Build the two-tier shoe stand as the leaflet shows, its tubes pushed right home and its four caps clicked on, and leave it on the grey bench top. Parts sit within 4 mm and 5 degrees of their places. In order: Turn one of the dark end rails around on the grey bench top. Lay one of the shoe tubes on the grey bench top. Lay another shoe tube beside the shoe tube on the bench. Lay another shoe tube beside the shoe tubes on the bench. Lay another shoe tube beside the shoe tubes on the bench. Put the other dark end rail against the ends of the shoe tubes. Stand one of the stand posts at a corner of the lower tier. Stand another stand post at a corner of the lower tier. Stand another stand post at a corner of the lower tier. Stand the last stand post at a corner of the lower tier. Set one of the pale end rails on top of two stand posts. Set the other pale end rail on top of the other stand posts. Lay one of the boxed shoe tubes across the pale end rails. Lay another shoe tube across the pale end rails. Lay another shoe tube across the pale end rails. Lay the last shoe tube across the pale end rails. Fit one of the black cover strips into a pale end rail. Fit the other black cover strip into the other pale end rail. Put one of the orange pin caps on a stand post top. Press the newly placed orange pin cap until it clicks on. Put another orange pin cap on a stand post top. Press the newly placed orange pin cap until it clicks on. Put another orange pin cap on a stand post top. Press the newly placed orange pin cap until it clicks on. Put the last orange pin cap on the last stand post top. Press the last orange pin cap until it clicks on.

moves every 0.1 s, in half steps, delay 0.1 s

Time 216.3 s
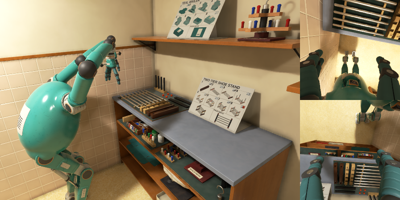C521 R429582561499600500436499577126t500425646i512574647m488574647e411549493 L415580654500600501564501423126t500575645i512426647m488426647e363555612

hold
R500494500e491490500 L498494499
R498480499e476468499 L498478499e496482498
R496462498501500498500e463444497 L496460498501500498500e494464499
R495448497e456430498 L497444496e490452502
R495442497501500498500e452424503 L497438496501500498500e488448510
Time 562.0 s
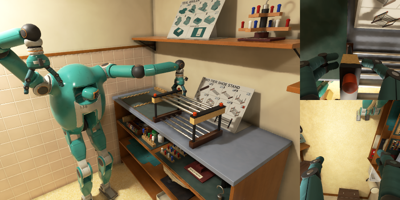C521 R369559457500600500573500569126t500425646i512574647m488574647e305517490 L545626588500600501552501415050t500534631i512467632m488467631e473570568

L500532500
L500526500
L500522500
L500528500
L500532500
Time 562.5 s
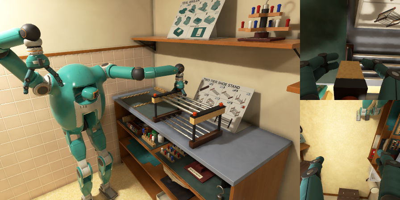C521 R369559457500600500573500569126t500425646i512574647m488574647e305517490 L545631588501600501552500415050t500534631i512467632m488467631e473574568

hold
hold
hold
hold
L502504500
L502478500
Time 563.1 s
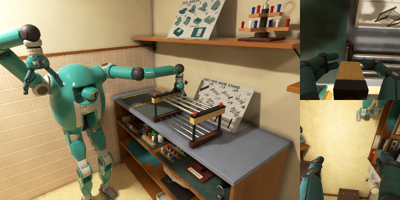C521 R369560457500600500573500569126t500425646i512574647m488574647e305517490 L545632588501600501552500415050t500534631i512467632m488467631e473575568

L502440500
L498402502
L494388503
L486396502t500502503i500496506m500496506
L457422507t500506510i500489514m500489514
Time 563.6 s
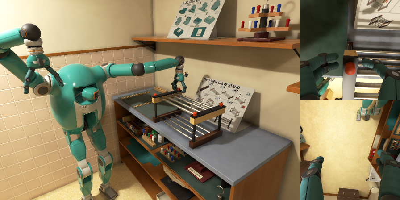C521 R369559457500600500573500569126t500425646i512574647m488574647e305518490 L545614588501600501552500415050t500534631i512467632m488467631e473565569

L423448511t500520514i500482513m500482513
L404456497t500522511i500480509m500480509e431460438
L408452481i500486503m500486503e426454445
L431450452500500502500e437460460
L462450429e449458476
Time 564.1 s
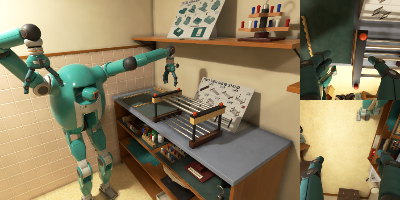C521 R369559457500600500573500569126t500425646i512574647m488574647e305517490 L526597587501600500552500415095t500556646i512444647m488445647e459553557

L498456413e473464494
L520464414
L525474431
L520484450
L512492474
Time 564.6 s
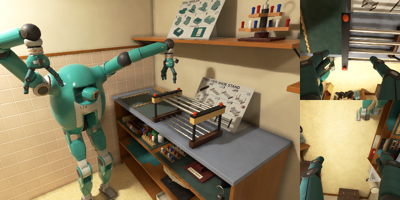C521 R369559457500600500573500569126t500425646i512574647m488574647e305518490 L525586567501600501552501415099t500559646i512442647m488442647e453546555

hold
hold
hold
hold
hold
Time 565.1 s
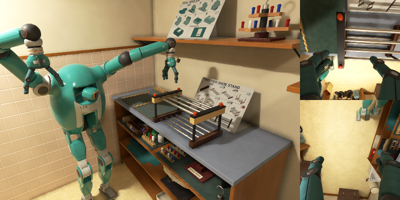C521 R369559457500600500573500569126t500425646i512574647m488574647e305518490 L527585564500600501552500415099t500559646i512442647m488442647e454546557

hold
hold
hold
hold
hold
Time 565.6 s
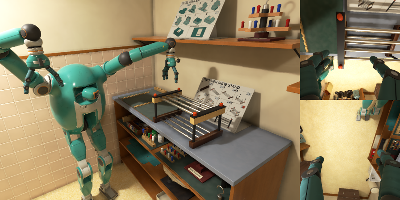C521 R369559457500600500573500569126t500425646i512574647m488574647e305518490 L527585564500600501552500415099t500559646i512442647m488442647e454546557

hold
hold
hold
hold
hold
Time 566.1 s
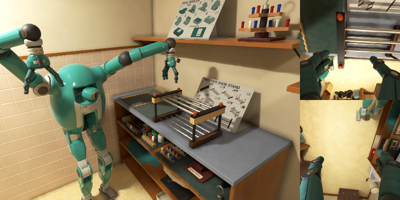C521 R369559457500600500573500569126t500425646i512574647m488574647e305518490 L527585564500600501552500415099t500559646i512442647m488442647e454546557

done
